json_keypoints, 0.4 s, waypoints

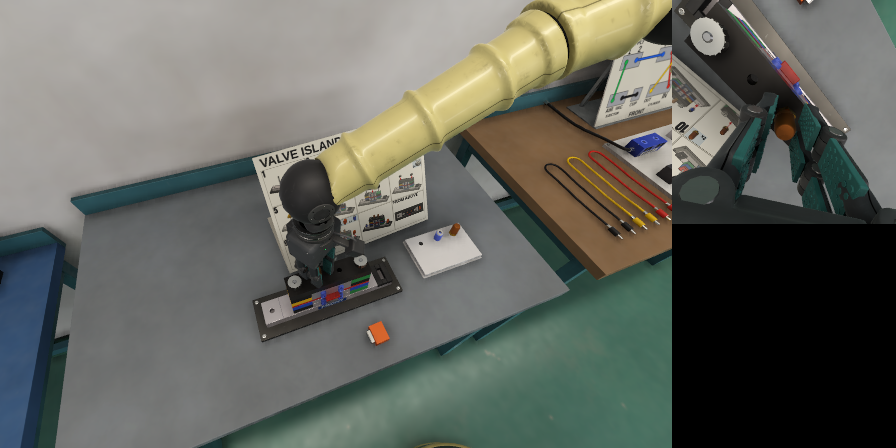R 697 -235 1003, 1 0 -100, 7 100 0, 24. Base. Camera 527 -21 1544, 30 -49 -82, -85 -53 2
{"arm": {"points": [696.5, -235.6, 1123.3, 695.8, -257.4, 1003.3, 699.1, -213.1, 1003.4]}, "base": [0.0, 0.0, 0.000]}

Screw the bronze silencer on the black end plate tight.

{"arm": {"points": [696.8, -235.3, 1123.4, 695.9, -244.8, 1003.4, 699.4, -225.1, 1003.4]}}
